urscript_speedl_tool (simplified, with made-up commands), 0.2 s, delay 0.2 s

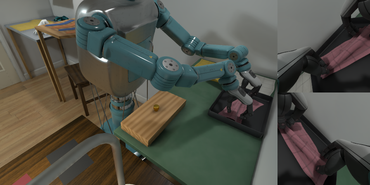R 439 523 537, 1 100 -1, 79 -1 -61, 37, tips 15 21 124, 21 73 125, 4 73 125. L 549 523 661, 2 100 -1, -72 2 69, 0, tips 13 -38 126, 17 -51 126, 5 -51 126. Base. Camera 552, 0 60 80, 100 1 0

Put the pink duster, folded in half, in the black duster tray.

right: speedl(in_tool([0.000, 0.000, 0.000, 0.00, 0.00, 0.00]), a=5)
right: rq_move(156)
right: set_thumb([0.000, 0.000, 0.000])
right: set_index([0.000, 0.000, 0.000])
right: set_middle([0.000, 0.000, 0.000])
left: speedl(in_tool([0.006, -0.025, -0.020, 0.33, -0.06, 0.11]), a=5)
left: rq_move(255)
left: set_thumb([0.000, 0.000, 0.000])
left: set_index([0.000, 0.000, 0.000])
left: set_middle([0.000, 0.000, 0.000])
set_base([0.000, 0.000, 0.00])
